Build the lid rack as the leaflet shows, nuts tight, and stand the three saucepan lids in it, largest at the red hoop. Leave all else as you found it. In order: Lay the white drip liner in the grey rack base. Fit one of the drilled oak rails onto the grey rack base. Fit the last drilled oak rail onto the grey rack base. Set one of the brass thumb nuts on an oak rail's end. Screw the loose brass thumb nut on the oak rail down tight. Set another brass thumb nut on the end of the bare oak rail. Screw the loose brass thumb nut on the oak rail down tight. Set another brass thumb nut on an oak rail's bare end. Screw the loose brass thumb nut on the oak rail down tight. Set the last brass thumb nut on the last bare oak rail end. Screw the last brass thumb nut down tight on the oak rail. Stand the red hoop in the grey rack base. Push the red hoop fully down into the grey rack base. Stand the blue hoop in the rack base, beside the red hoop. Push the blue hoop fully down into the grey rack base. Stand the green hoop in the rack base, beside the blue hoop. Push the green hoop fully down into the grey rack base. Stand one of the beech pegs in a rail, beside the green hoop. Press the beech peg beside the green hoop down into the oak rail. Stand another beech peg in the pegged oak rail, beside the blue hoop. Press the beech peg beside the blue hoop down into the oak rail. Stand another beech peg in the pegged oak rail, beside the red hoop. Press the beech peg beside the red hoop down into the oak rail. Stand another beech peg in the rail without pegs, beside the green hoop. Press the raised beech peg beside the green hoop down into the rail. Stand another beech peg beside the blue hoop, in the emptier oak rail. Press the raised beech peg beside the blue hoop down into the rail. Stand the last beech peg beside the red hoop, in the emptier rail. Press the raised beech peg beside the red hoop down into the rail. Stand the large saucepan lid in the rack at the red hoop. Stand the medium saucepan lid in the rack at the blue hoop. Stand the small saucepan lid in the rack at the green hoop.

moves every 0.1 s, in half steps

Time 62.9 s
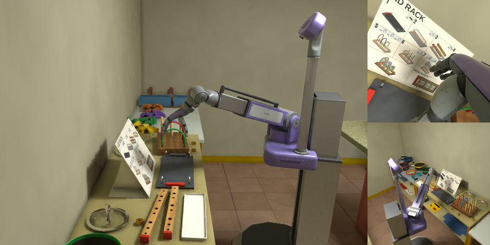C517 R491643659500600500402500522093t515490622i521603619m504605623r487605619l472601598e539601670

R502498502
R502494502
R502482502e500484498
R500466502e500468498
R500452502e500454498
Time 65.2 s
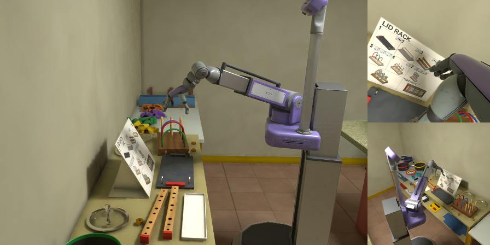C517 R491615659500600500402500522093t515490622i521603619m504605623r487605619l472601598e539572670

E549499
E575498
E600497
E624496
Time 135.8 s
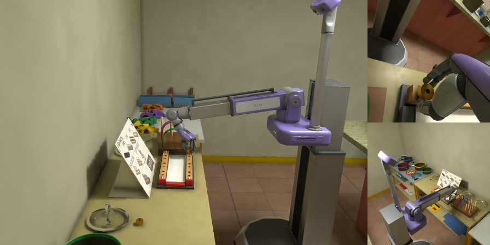C517 R511692727500600500590500457028t515526622i523569623m507568623r492532578l482532570e510638738

Rt500499500i500494500m500495500
R502500500t500502499i500499500m500499500
Rt500508498i500498499m499497499r500499498l501500499
R500500500500506500500t501513497i499497499m499495498r500499496l502499496
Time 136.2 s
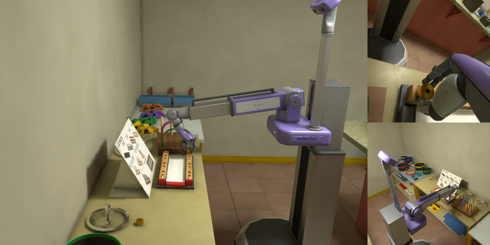C517 R511692727500600500590500457026t515526622i524566623m506567623r492531577l482532569e510638737

R502498502500542500500t501513497i499496499m500494498
R502498502500582500500t501513496i499495499m500494498r500499496l502499496
R502498500500608500500r500499496l502500496
R502498500498614500500t501512497m500493498r500499496l501500496
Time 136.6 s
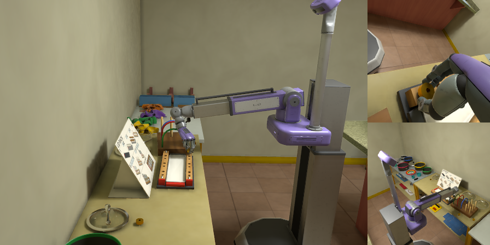C517 R511692727501600501554501416024t515527622i523566623m506567623r492530573l484531564e516638746

R502498500498616502500r500499496l501499496
R502498500500614502500r500499496l500499496
R500498500500614502500r500499496
R500498500500614502500r500499496
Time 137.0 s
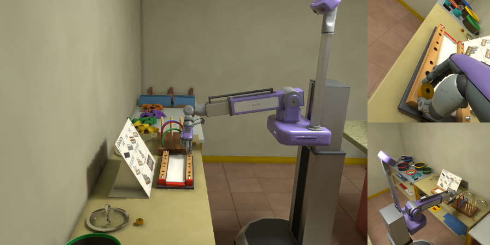C517 R511692727501600501478501402024t515527622i523566623m507566623r492529568l483530559e535637753

R500498500500614502500r500499496l500501499
R500498502500612502500
R500498502500614502500
R500500502500612502500r500500497l501501499
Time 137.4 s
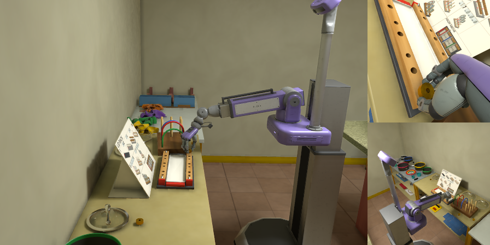C517 R511692727501600500416501446024t515527622i523566623m507567623r492528566l483531558e555637747

R500498502500608502500
R498498502500602502500
R498498502500602502500
R500498502502604502500
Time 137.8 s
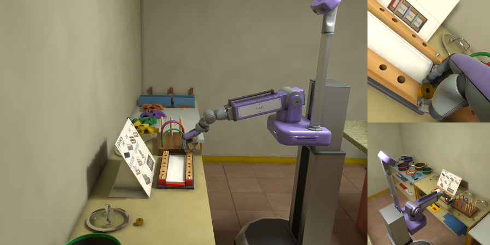C517 R511692727501600499401501513024t515527622i523566623m507567623r492528565l483531557e563636734

R500500504502606500500
R498498504502610500500
R500498504502614500500
R500498504502616500500
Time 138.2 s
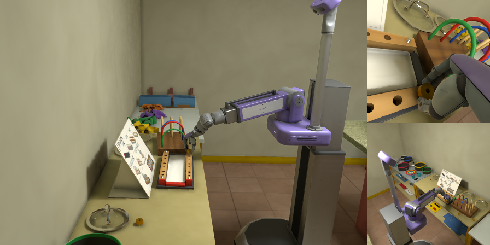C517 R511692727500600499429500571024t515527622i523566623m507566623r492528565l483531557e557637717

R500500506500616500500
R500500506500616498500
R502498504500616498500
R502498504500616498500
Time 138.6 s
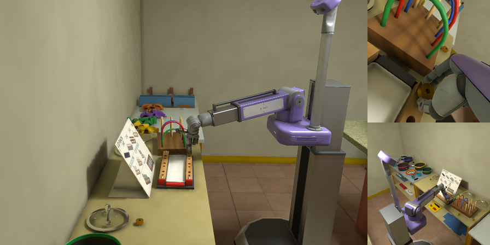C517 R511692727499600500510500600024t515527622i523565623m507566623r492528564l483531557e539637708

R502498504500614498500
R502500504500616496500
R502498502500592496500
R502498502498550496500
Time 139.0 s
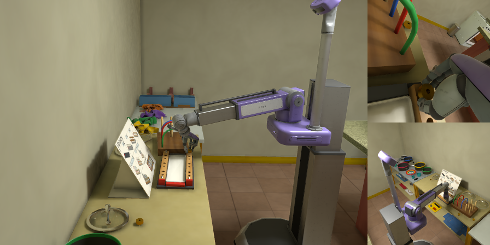C517 R511692727499600501570500571024t514527622i523565623m507566623r492528564l483531557e520638710

R504498502498516498500t503513496i500497499m499493497r499501498
Rt503509498i500499500m499495498
Rt503510497i500498500
Rt501508498r500500499
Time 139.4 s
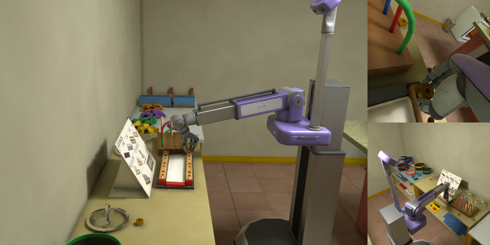C517 R511692727500600501572500569024t516527622i524566623m506566623r492529564l483531556e518638711

R502498504498496500500t500503499i500499499m500499499
R502498504498486500500t499500500i500500499m501500500r500499500
R502498500500450500500t499500500i500501500m500501500r499500500
R500498498500414500500t499500500i500501500m500501500r500500499
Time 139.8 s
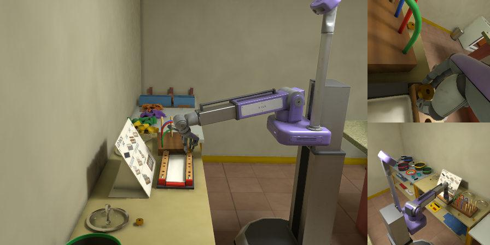C517 R511692727500600500556500583027t515525623i524567622m506567623r492528565l483531557e521638710

R502498498500392500500t500499500i500502500m500502500r500500499
R502498500500386500500t500497500i500503500m500503500
R502498500500384500500t500495500i500506501m500507500r500500503l500499504
R502498502500384502500m500506500r499501506l500500505
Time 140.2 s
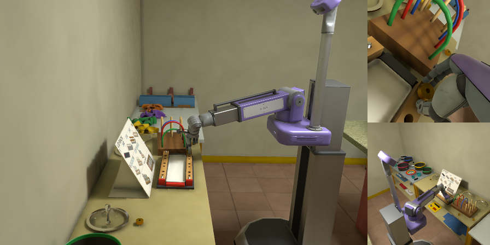C517 R511692727501600500482500598035t515522622i524572623m506573623r492528566l483531558e540638708

R504498502500386502500t500498500i500504500m500503500r499501506l499501509
R504498502498386502500i500501500r499503507l500500506
R504498502498386502500r500502506l500500506
R502498502498388502500l500500505
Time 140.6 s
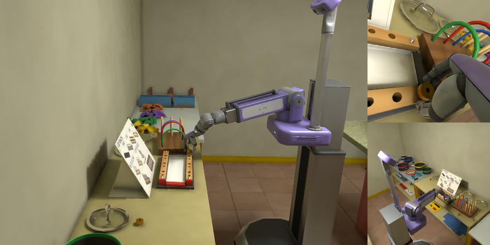C517 R511692727501600500419501558038t515521622i524574623m506574623r492531575l483531566e558637719

R502498502498392502500r500501503
R502496502498394502500
R502496504498396502500l500501502
R500496504498398502500r500500501
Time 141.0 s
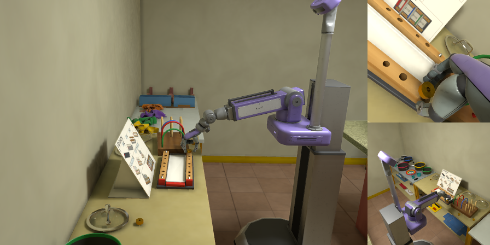C517 R512692727502600501401502490038t515521622i524574623m506574623r492531578l482531569e563636734

R498498504498398502500l500501502
R498498504496394502500
R498496502496388500500
R498496502496386500500
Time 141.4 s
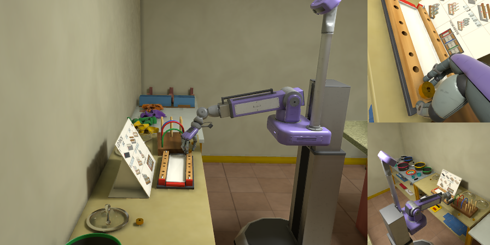C517 R512692727501600501433501426038t515521622i524574623m506574623r492531578l482532570e554637748

R498496502498386500500
R498498502498386500500
R498498502498386498500
R498498502498386498500
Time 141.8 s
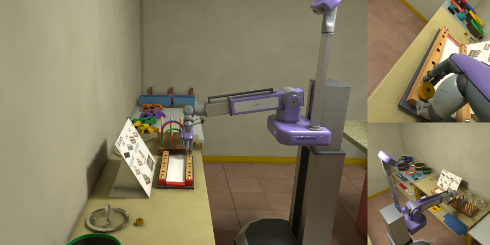C517 R511692727499600501494501400038t515521622i524574623m506574623r492531578l482532570e534637754

R498496502498386498500
R498496500498386498500
R498498500500384498500
R500498498500386498500
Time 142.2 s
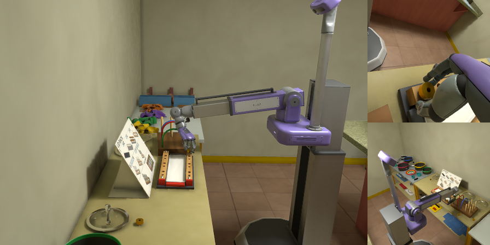C517 R511692728499600500573501431038t515521622i524574623m506574623r492531578l482532570e515638746

R500496498500410498500
R500496500500450498500
hold
hold
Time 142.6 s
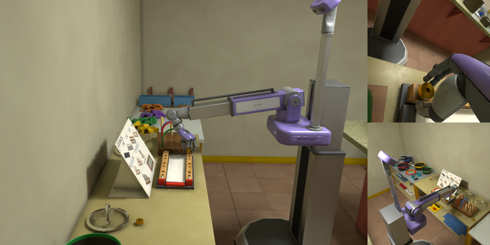C517 R511692727500600500590500457038t515521622i524574623m506574623r492531578l482532570e509638738

hold
R504498500t500503500i500495500m500498500
R506498500t500506500i500492500m500495500
Rt500506500i500492500m500495500
Rt500506500i500494500m500495500
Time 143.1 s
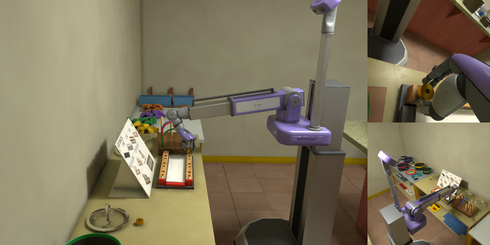C517 R511692727500600500590500457030t515524622i524568623m506571623r492531578l482532570e510638737

Rt500502500m500495500
Rt500503499i499496499m500499499
Rt501507498i499494499m500498499r500500498l500500499
R502500502500506500500t501512496i499492498m500496498r500499496l501499497
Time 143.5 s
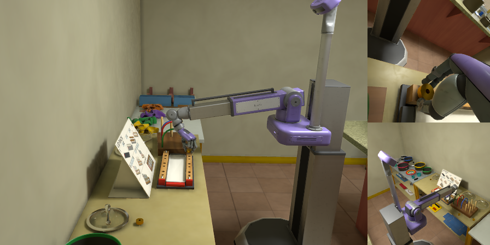C517 R511692727500600500590500457026t515526622i524566623m506568623r492531578l482532570e510638737

R502498502500542500500t501513496i499491498m500494498l502499496
R502498500500584500500t502513496r500499496l502500496
R502498500500608500500r500499496l502500496
R502498502500614500500i498491498r500499496l501499496
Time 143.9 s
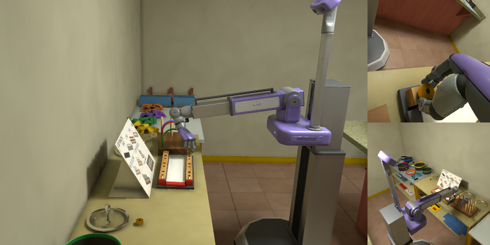C517 R511692727500600501562500422024t514527622i525565623m506567622r492530574l483531565e516638746

R500498502498616502500r500499496l501499496
R500498502498616502500r500499496l500499496
R500498502500616502500r500499496
R500498500500616502500i498490498r500499496l500500498
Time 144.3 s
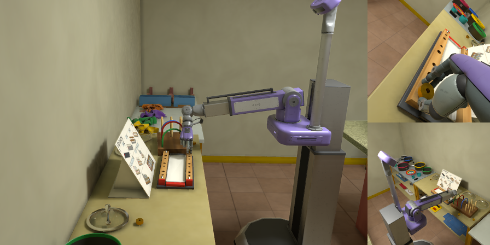C517 R511692727501600500498500400024t514528622i524566623m506567622r492529570l484530560e535638754

R500498502500614502500r500499496l501501498
R500498502500614502500
R502498502500614502500r500500496l500501499
R502498502502612502500
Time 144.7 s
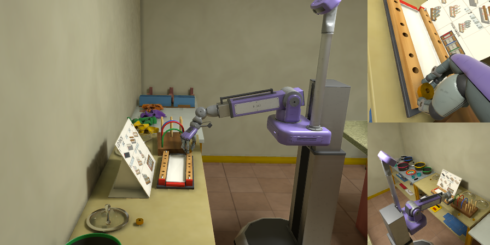C517 R511692727501600500428501431024t515527622i525566623m506567622r492528567l484531558e555637747

R500498502502608502500
R500498502502602502500
R500498502500602502500
R500498502500602502500
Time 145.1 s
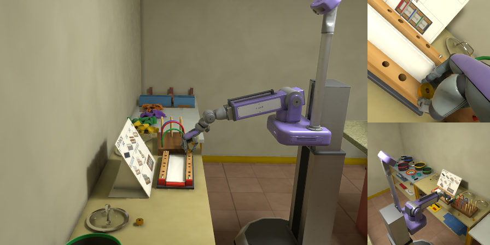C517 R511692727501600499400501504023t515528622i524566623m506566622r492528565l483531557e563637734

R500498502502606500500
R500498504502612500500
R500498504502614500500
R500498504502616500500
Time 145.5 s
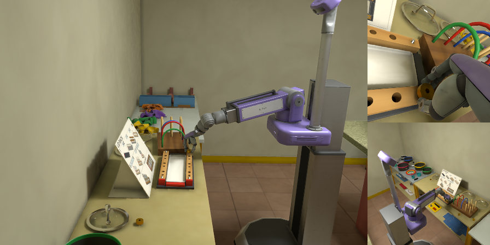C517 R511692727500600499429500571024t514527622i524565623m506566622r492528565l483531557e557637718

R502498504502616498500
R502498504500616498500t504513496m500498499r500501498l501500500
R502498504500616498500
R502498504500616496500
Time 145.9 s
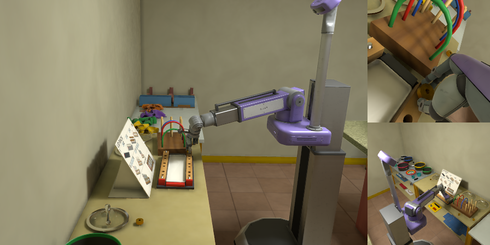C517 R511692727498600499500501600024t514526622i524565623m506566622r492529564l483531556e539638708

R502498502500616496500
R502498502500616496500
R502498502500592496500
R502498504498550496500
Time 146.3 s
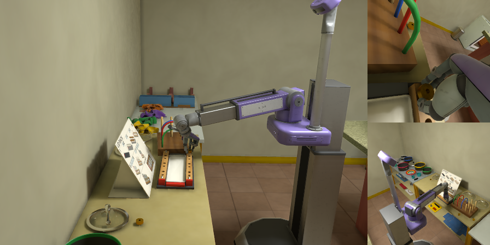C517 R511692727499600501567500574024t514527622i524565623m506566622r492529564l483531556e520638710

hold
R502496502
hold
Rt504510498i499493499m500498500
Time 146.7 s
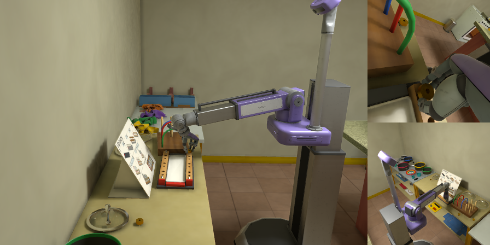C517 R511692727499600500572500569024t514527622i524565623m506566622r492529564l483531556e518638711

R502498504500498498500t501503500i500498500m500499500r500500499
R502498502500486500500t500499500i499500500m500500499r500500501
R500498500500452500500i500501500m500501500r499500500
R500498498498414500500t500499500i500501500r500500499
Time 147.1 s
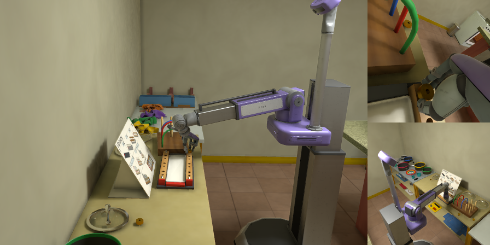C517 R511692727500600500562500578027t514525622i524566623m506567622r492529565l484531556e521638710

R502498498500392500500t500499500i500501500m500501500r500500499
R502498500500386500500t500497500i500504500m500503500
R504498500500386500500t500495500i500508500m500506500r500500503l500499503
R504498502500386500500t501497500r499501507l499500505
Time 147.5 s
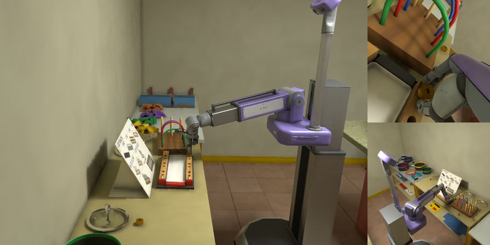C517 R511692727501600500492500600033t514522622i524570624m506571622r493529565l483531557e540638708

R504498502500386502500r499501505l499501510
R504498502498386502500r499500503l499501509
R504498502498386502500r500501503l500500503
R504498502498388502500r500501503l500500505
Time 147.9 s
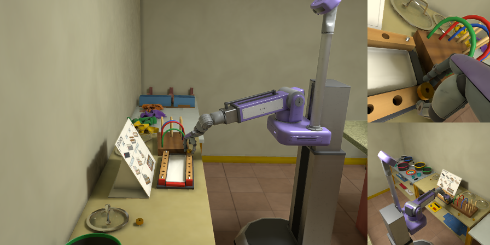C517 R511692727501600500431501573038t515521622i524575623m506574622r492529572l482531565e558637718

R502498502498390502500r500501503
R502496504498394502500r499501503
R500496504498398502500r499501503l501501502
R500498504496400502500
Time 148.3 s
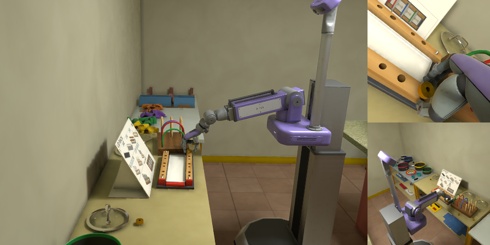C517 R512692727501600501400501499038t515521622i524575623m506574622r491531577l482531569e563637734

R500498504496398500500l501501501
R500498504496392500500l500501501
R498496502498386500500
R498496502496386500500
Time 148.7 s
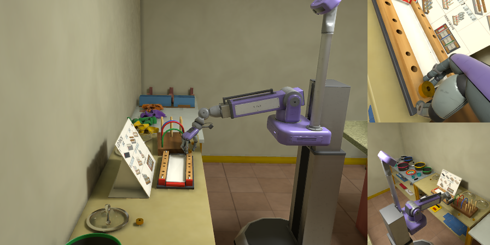C517 R512693727501600502426502433038t515521622i524575623m506574622r491532578l481532570e554637748

R498496502496386500500
R498498502496386498500
R498498500498386498500
R498498500498384498500
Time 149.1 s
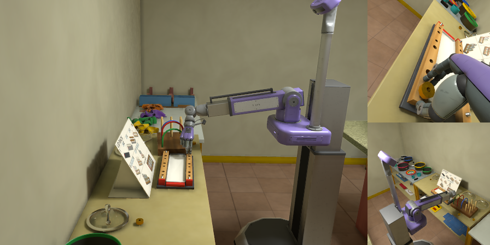C517 R511693727499600501494501400038t515521622i524575623m506574622r491532578l481532570e535638754

R500496500498386498500
R498496500500386498500
R500496500500386498500
R500498500500386496500
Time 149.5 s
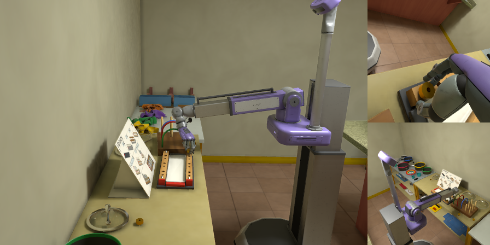C517 R511692727498600500565501424038t515521622i524575623m506574622r491532578l481532570e516638746

R500496500500408496500
R500496500500450498500
hold
hold
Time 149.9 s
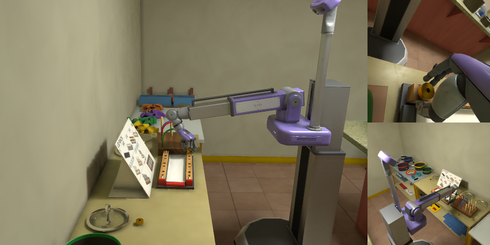C517 R511692727499600500590500457038t515521622i524575623m506574622r491532578l481532570e509638738

hold
R502498500t500502500i500494500m500499501
R504498500t500506500i500490500m500496501
R504498500i500490499m500493500
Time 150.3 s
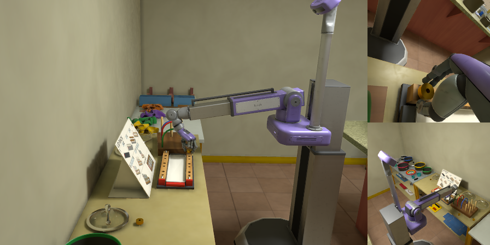C517 R511692727500600500590500457030t515524622i524568623m506572623r491532578l481532570e509638738

Rt500505500
Rt500504500m500494500
Rt500502500i499498500m500499500
Rt501506498i499496499m500498499r500499498l501500499
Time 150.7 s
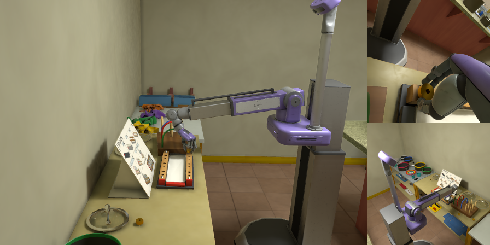C517 R511692727500600500590500457025t515526622i524565623m506568623r491532578l481532570e510638738

R502498502500506500500t501508497i499494499m500497498r500499496l502499496
R502500500500540500500t501510497i499494499m500495498
R502498500500578500500i499493499r500499496l502500496
R502498502500602500500t501509498r500499496l502500496
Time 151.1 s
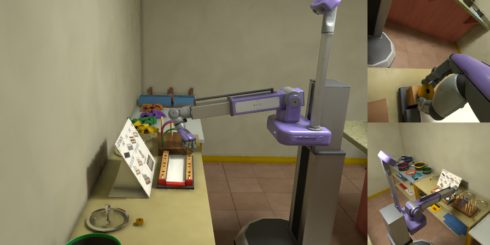C517 R511692727500600501571500429024t515527622i524564623m506567623r491530574l483531565e513638743

R500498502500608500500t501510498m500495499r500499496l501500496
R500498500500608500500t502511497i499493498m500494498r500499496l501499496
R500498500498608502500t502512496i498492498m499493498r500499496l501499496
R500498502498606502500r500499496l501500496
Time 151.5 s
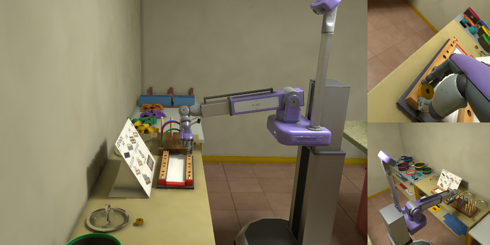C517 R511692727501600500505500400023t515528622i524564623m506567623r491529570l484530560e528638753

R500498502500606502500r500499496
R500498502500606502500t501512497r500500496
R500498502500608502500m500494498r500500496l500500499
R500498502500606502500
